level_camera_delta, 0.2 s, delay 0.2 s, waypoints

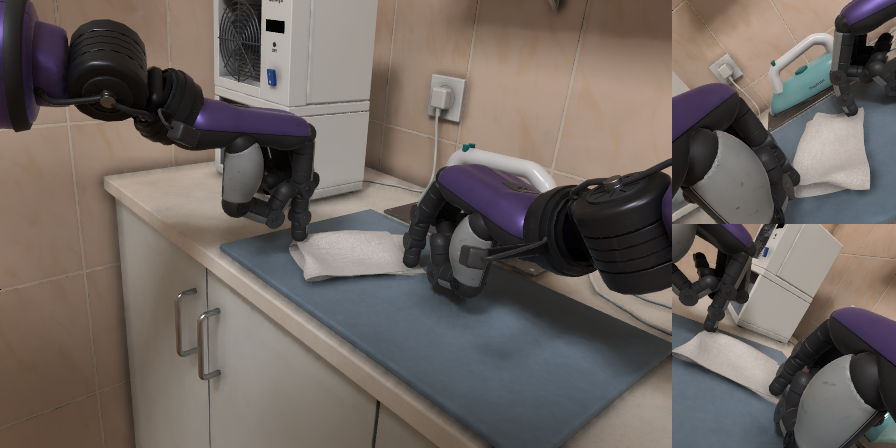R 147 339 708, -26 85 47, -16 -51 84, 0, tips 37 77 140, 37 104 219, 11 76 130, -17 70 116, -39 68 105. L -38 314 769, 29 94 18, -68 34 -65, 0, tips 37 -77 140, 31 -82 217, 10 -76 130, -18 -70 115, -39 -68 104. Camera 1204, 3 37 93, 100 -7 0

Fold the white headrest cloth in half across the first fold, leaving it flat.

R500502500499500501500t500499500i501499500m499500500r500501500l500500500 L499507504500500500500t500500500i500498501m500500500r500500500l500500500
